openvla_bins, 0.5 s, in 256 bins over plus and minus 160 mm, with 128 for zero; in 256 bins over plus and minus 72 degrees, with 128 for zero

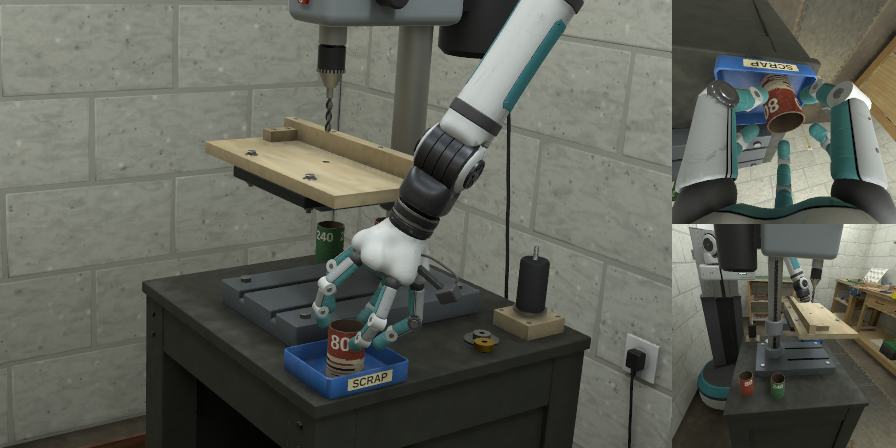R 21 128 1349, -47 83 30, -87 -49 -1, 69, tips 0 -42 147, 41 -13 146, 25 34 146, -25 34 147, -40 -13 147. Camera 575, 5 -96 -28

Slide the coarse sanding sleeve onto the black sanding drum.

195 101 154 136 122 112 118 128 127 128 129 128 128 129 129 128 127 130 128 127 127 128
